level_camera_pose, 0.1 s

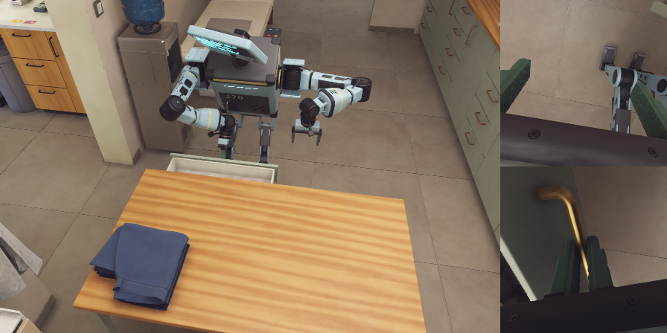R -145 1315 1408, -10 82 -57, 13 58 80, 10. L 265 1148 1368, 2 100 8, -98 1 17, 108. Base. Camera 2033, 0 69 72, 100 0 0
R464829602490582443513558580010 L566787592502600508402501517108 B500500500

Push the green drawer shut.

R463829596490581442514559579000
